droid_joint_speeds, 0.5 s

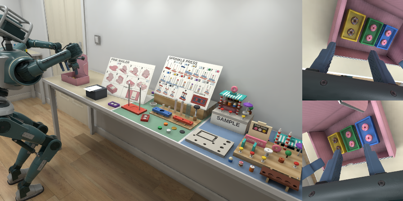R joints 117 24 -111 104 -81 47 -96, 481 25 115, 31 42 -85, 0 -90 -44, 40. L joints 111 49 -102 111 -79 73 -104, 457 155 107, 18 -22 -96, 25 -93 26, 61. Torso joints 257. Base. Camera -308 -1607 600, 68 62 -39, 69 -72 7

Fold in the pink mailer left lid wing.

[0.17, -0.26, -0.09, 0.08, -0.19, 0.19, 0.18, 0.31, -0.30, 0.42, 0.15, -0.58, 0.75, -0.08, -0.79, 0.78, 0.001, 0.000, 0.000, 0.000]
